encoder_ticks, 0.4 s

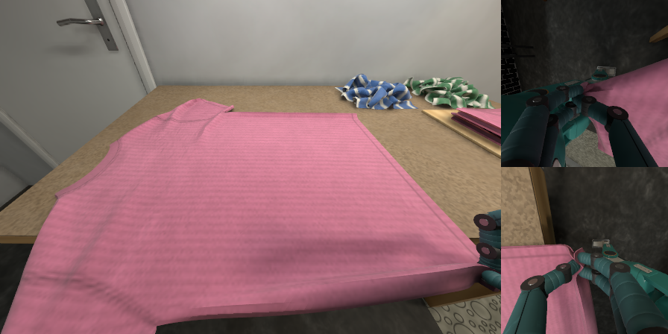R joints 51 84 -72 138 70 -72 -111, 243 -292 826, -7 -1 -100, -100 0 7, 0, tips 0 -14 143, 12 -2 144, -12 -2 142. L joints 48 67 -71 141 -98 86 82, 135 211 828, -43 0 -90, 90 -1 -43, 0, tips 0 -9 140, 12 -10 144, -12 2 142. Torso joints 486. Base. Head 0 43. Camera 191 0 1048, 73 0 -68, 0 -100 0
2630,3007,1228,3621,2846,1227,782,0,0,-14,143,12,-2,144,-12,-2,142,2597,2810,1240,3653,938,3022,2983,0,0,-9,140,12,-10,144,-12,2,142,486,0,0,2048,2049,2537

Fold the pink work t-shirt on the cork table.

2629,3010,1227,3623,2858,1226,777,0,0,11,128,12,-23,131,-12,-17,133,2592,2804,1234,3646,957,3027,2981,0,0,-27,125,12,8,135,-12,16,134,486,0,0,2048,2049,2537
